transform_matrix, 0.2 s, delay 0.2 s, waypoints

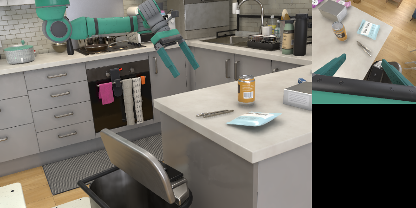R 416 -548 1073, 25 -52 -82, -90 -43 0, 128. Camera -218 -1589 1341, 41 86 -31, 89 -45 -8
matrix: 0.348 -0.904 0.247 0.416 -0.739 -0.427 -0.521 -0.548 0.576 -0.001 -0.817 1.073; gripper: 0.128

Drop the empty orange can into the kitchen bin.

matrix: 0.457 -0.813 0.360 0.514 -0.647 -0.582 -0.493 -0.576 0.610 -0.007 -0.792 1.083
